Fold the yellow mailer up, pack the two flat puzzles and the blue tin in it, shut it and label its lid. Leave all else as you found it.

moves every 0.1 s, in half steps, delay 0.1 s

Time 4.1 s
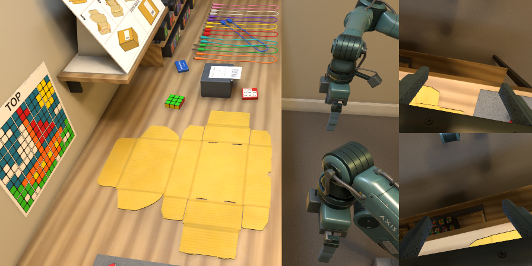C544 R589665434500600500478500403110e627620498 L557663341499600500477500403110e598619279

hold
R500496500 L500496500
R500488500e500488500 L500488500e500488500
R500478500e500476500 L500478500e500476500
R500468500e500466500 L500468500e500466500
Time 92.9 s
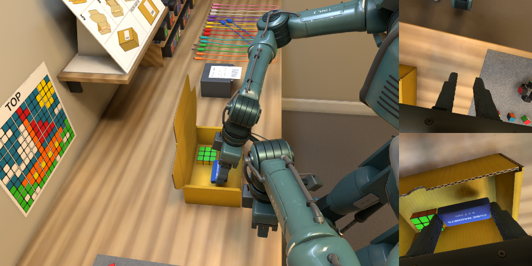C544 R507680399474597504485500401074e550612465 L526660344500600500481500402026e537585273

R490546503
R494526501
R499512502500500500510
R500506500
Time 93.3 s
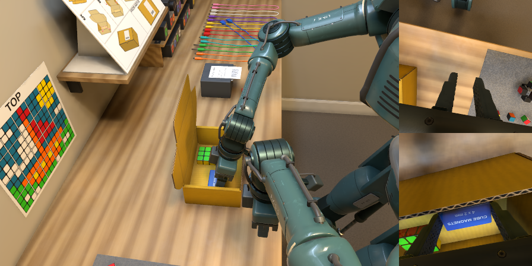C544 R505691399474597504485500401075e551616462 L527660344500600500481500402026e537585273

hold
hold
R503492500
R508456499
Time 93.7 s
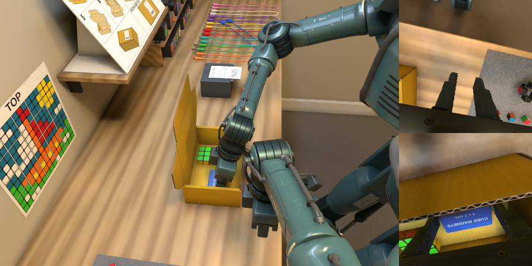C544 R505692399474597504485500401085e551616462 L527660344500600500481500402026e537585273

R515418497
R518402496e491450521
R520406503e493450520
R527428528502500501500e508462542
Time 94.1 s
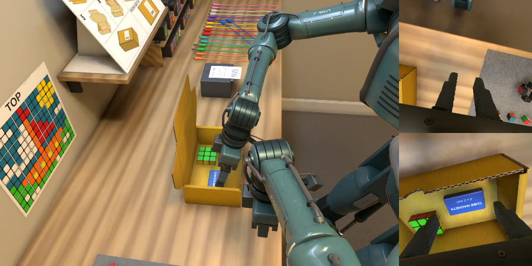C544 R508679399474597504485500401085e550609465 L526660344500600500481500402026e537585273

R533456558500500503503e526472565
R535482580501498506500
R536498591501498506500
R538506592501498506500
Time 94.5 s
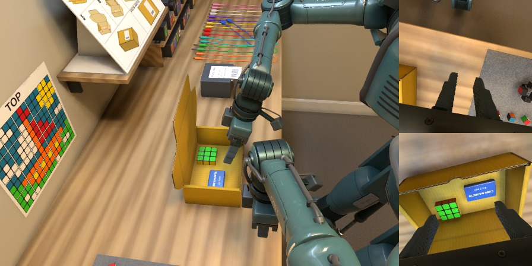C544 R515665410471596504486500401088e555603478 L526660344500600500481500402026e538585273

R538506592501498506500
R537506594501498506500e580486576
R537506594500498507500e589484571
R535504592501498508500e595486563
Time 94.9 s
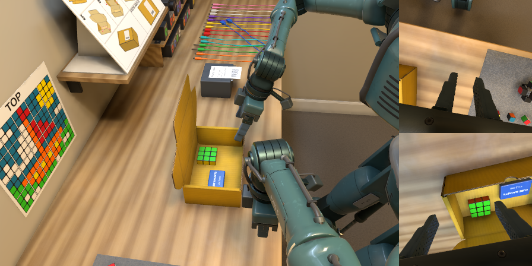C544 R523666431467594504488499401088e571601497 L526660344500600500481500402026e538585273

R537504594502498507500e601486555
R538502592501498506500e608482547
R538502592501498506500e612480538
R538502592502498507500e615476530
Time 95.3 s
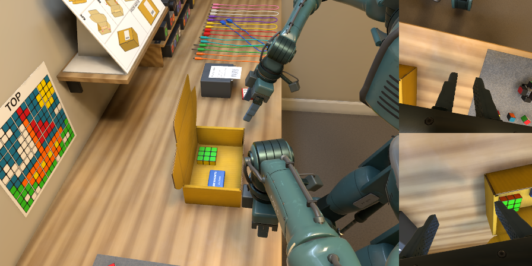C544 R532667451461592503489499401088e594598510 L526660344500600500481500402026e538585273

R538502595501498508500
R540500593501498508500
R541502592501498508500
R541504592501498508500
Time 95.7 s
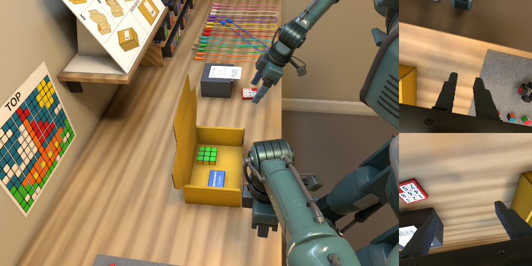C544 R540667472456590503491499400088e620592514 L526660344500600500481500402026e537585273

R542506590503498510500
R542506590503498510500
R541508584501500508500e569482479
R526504552501500506500
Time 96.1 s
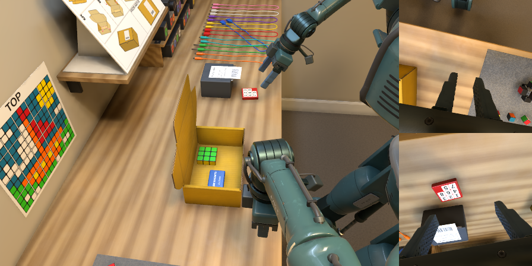C544 R549668492449586503493500400088e641586511 L526660344500600500481500402026e537585273

R508500516
hold
hold
hold
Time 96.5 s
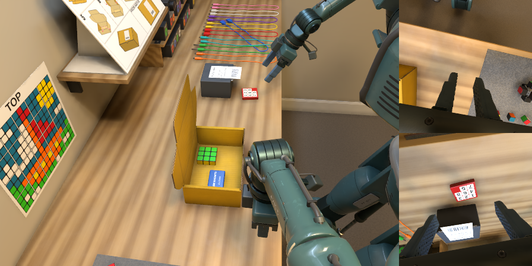C544 R553669499447585503494499400088e646585509 L526660344500600500481500402026e538585273

hold
R498500499
hold
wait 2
R479540501500500500492
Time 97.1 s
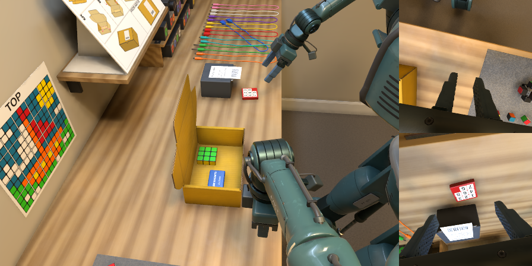C544 R553669499447585503493500400088e646585509 L526660344500600500481500402026e538585273

R458578503
R451586505
R456576504
R466558502
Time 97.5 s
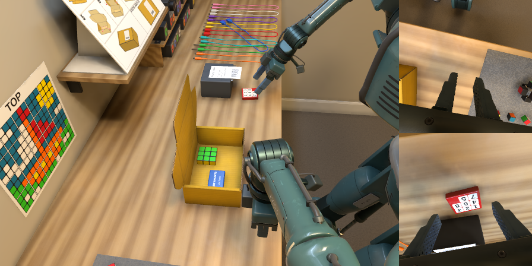C544 R544684500447585503493500400080e633590513 L526660344500600500481500402026e537585273

R476538502
R489520501
hold
R500500500500500500471
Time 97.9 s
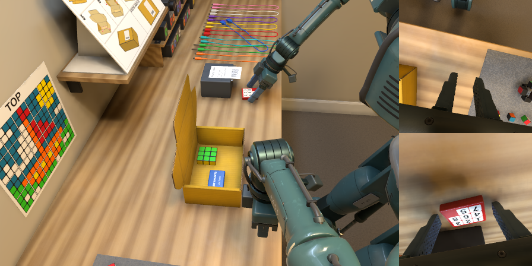C544 R540692500447585503493500400080e623595514 L526660344500600500481500402026e537585273

hold
hold
hold
hold
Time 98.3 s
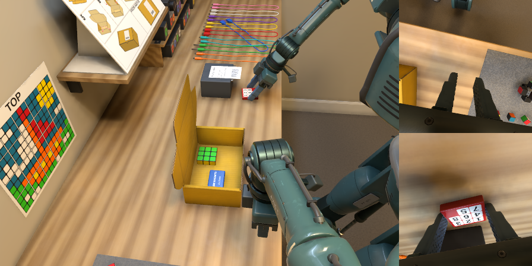C544 R540692500447585503493500400057e622595514 L526660344500600500481500402026e538585273

hold
R503496500
R517474498
R532446497
R545426497
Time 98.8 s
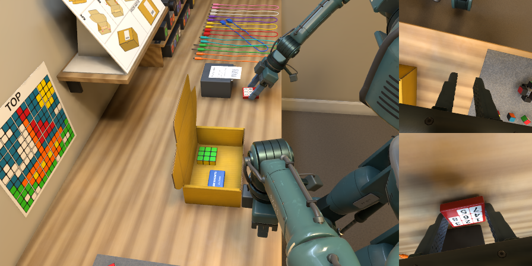C544 R541689500447585503493500400057e625593513 L526660344501600500481500402026e538585273

R549418492
R535424471500500497500
R513436447499502494500
R484462425499502492500
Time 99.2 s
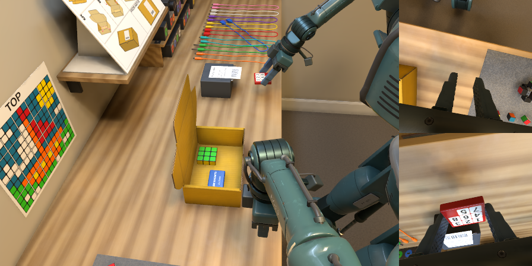C544 R551672496448585503493500400057e642586510 L527660344500600500481500402026e537585273

R463486414500502490500
R451498410500502490500
R451498410497504490500
R454498409497504490500e379522503
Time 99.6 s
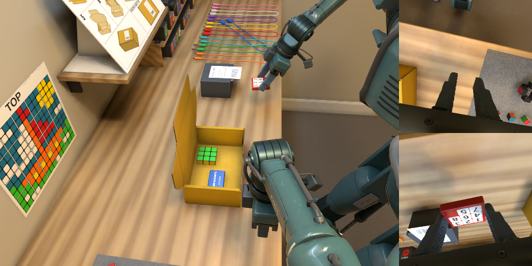C544 R544667478454589504491500400057e629590513 L526660344500600500481500402026e537585273

R452496408499502492500e374514494
R454496409499502492500
R454498409499502489500
R454498409499502489500
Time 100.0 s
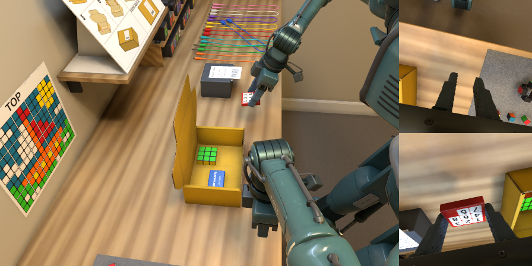C544 R535666461460591504489500401057e601595512 L526660344500600500481500402026e537585273

R454496409497502490500
R455496408497502490500e393508439
R453496406499502492500e398504429
R452496408499502492500
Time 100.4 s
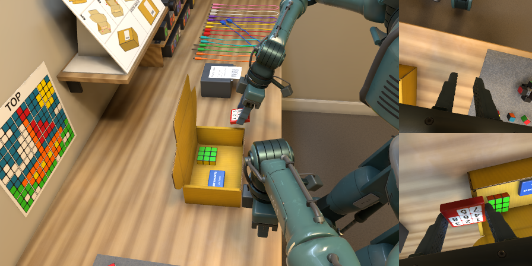C544 R524666438469595504487500401057e576598501 L526660344500600500481500402026e537585273

R457496414497502490500
R476498449
R492498484
hold
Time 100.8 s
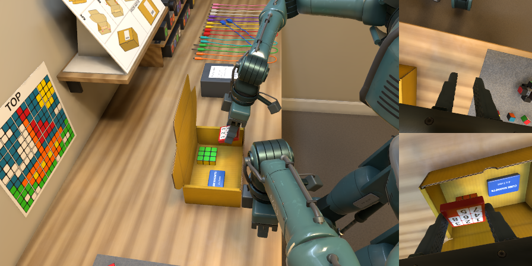C544 R515665421475597504485500401057e560600486 L526660344500600500481500402026e537585273

hold
hold
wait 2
R500500503
hold
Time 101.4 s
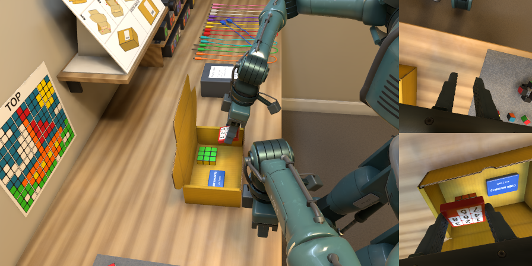C544 R515665421474597503486500401057e560600486 L526660344500600500481500402026e537585273

hold
hold
R499544502 L476466515502500504529
R499588502500498500500e500538490 L454430530501498508500
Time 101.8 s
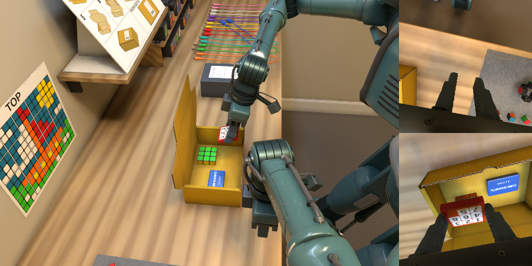C544 R515666421474596503486500401057e560600487 L526660344500600500481500402026e537585273

R500600503500496500500 L448418536501498508500
R502588501500498500509 L449420534501498508500
R503566500 L449420534501498511500
R500544500 L448420536501498511500e484458533
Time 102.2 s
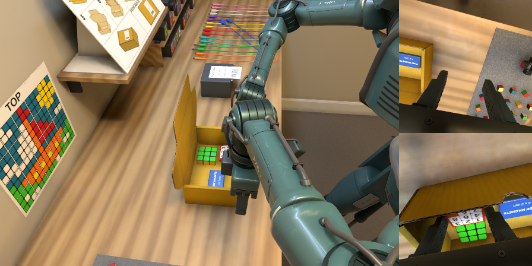C544 R515687422475597503487500401057e561609484 L514641352493600501482500402055e534579278

R500526500 L448422536501496508500e485458536
R500512500 L448424541501496508500e483464542
L450432552501498508500e480468550
L453440565501500508500e476470565
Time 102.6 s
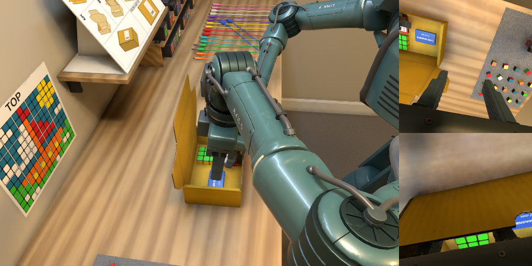C544 R515691421474597503487500401058e561613483 L503624361486599502485500401055e530570286

L459456580e473474578
L465470589e475480589
L470480593
L471484594
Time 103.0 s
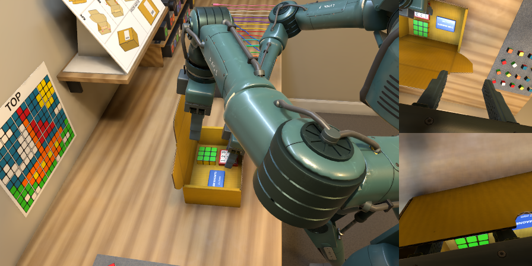C544 R515691421474597503487500401057e561613483 L494615379483599502485500401055e525564303

L471486597
L475486589
L486492555502500501500
L495498516
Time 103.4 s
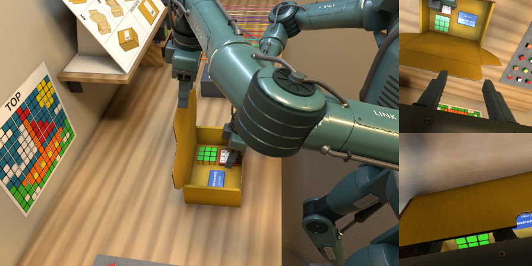C544 R515691422474597503487500401057e561613483 L488611399483599502485499401055e522563325

hold
hold
R500506500 L491512496501500496460
R500510500 L483522492499500492460
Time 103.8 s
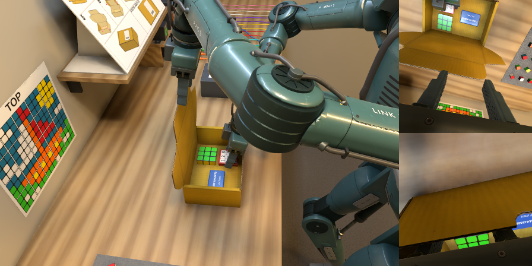C544 R515691421474597503487500401057e561613483 L488611399483599503485500401055e522564327

L480526490497500490460
L480526490499500489460e497512508
L480526490499500489465
L482526491497502490500
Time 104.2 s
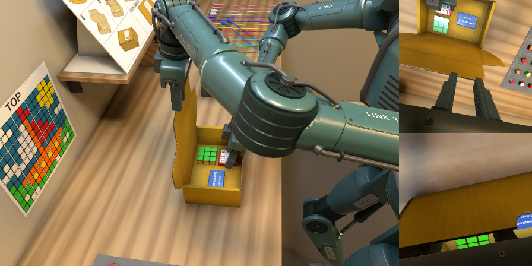C544 R515692421474597503487500401057e561613483 L484616397490600502485500401027e521567329

L488526496
L496524499
L500516500
L503514500
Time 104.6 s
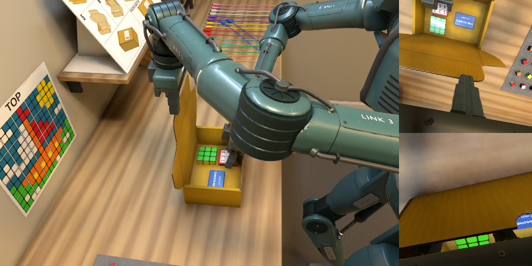C544 R515692421474597503487500401057e561613483 L482621396494600501484500401000e520570330

L520516497
L539518492
L542520492
L535522494
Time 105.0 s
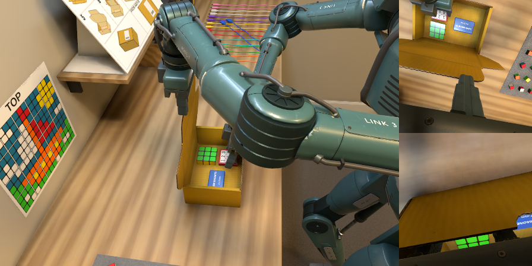C544 R515692421474596503487500401057e561613483 L488621395494600501484500401000e520570327

L528526493
L522528494500500497500
L522528494e499504489
L525532494e500502487
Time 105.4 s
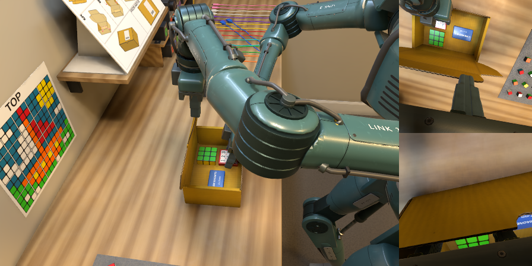C544 R515692421474596503487500401057e561613483 L494622394494600502484501401000e520570323

L528538493
L528548493
L522558494504500498500
L515562494510500497500
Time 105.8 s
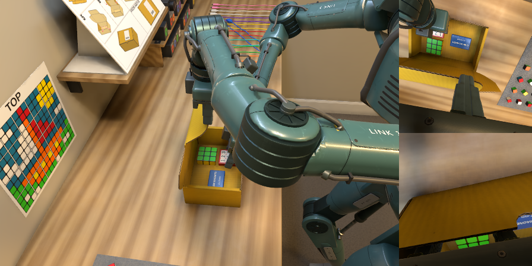C544 R515692421474596503487500401057e561613483 L501629393495600502484501401000e520570320

L502564497514500498500
L494560498514498498500
L494538498
hold
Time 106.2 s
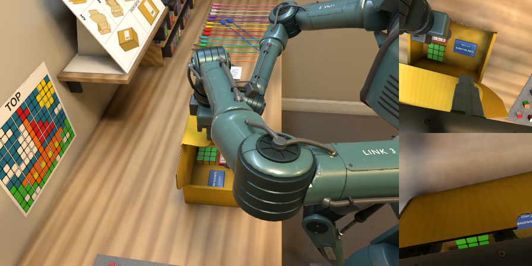C544 R515692421474597503487500401057e561613483 L502641393497599512484511402000e519578314

L497506498500500500500
hold
hold
L508468493502510501540
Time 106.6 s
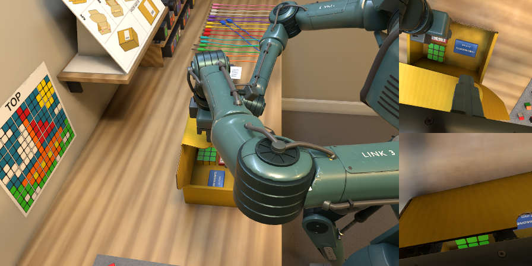C544 R515692421474597503487500401057e561613483 L501641393497599512484511402000e519579314

R502508501500500500510 L516436489503520502540e508466476
L511438479506528502540e511468466
R502502501 L504458468508534503533e512490451
R500464503 L495476461509534504500e514504443
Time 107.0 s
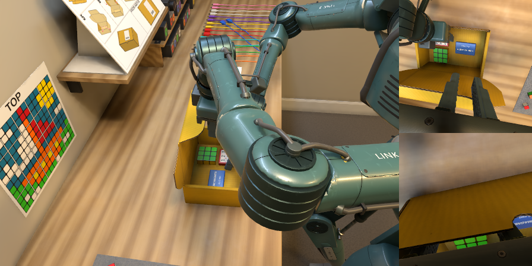C544 R515692421474596503487500401067e561613483 L504630389497599516467514407025e521574309

R499418502 L490490457509534504500
R500396503e497442520 L490494454509534504500
R501400506500498500500 L488496453509534504500
R501420516498490499500 L483498457509534504500
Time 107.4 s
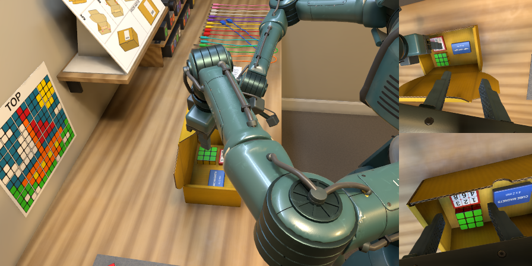C544 R515674422474596503487500401067e561605486 L502628380499597524443519420045e524576296

R501440528497478498500 L480500460508534506500
R502458540497470498500 L478502466510534507500
R504470544495466496500 L477502470511534509500
R503476545495466496500 L475506473510532510500
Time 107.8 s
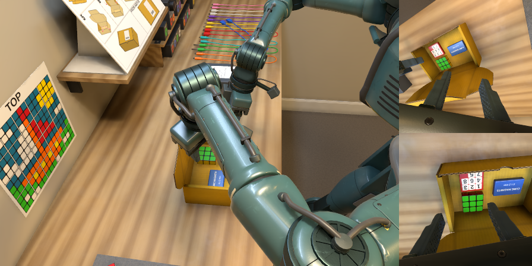C544 R516662429475597497505498400067e566597493 L497628371501595531424521439045e528580287

R504478548495464496500 L473506477511532511500
R502478550495464496500 L473508477513532510500
R501476548496464499500 L473508477511532509500e509510484
R498474546496464499500 L472510484510534510500
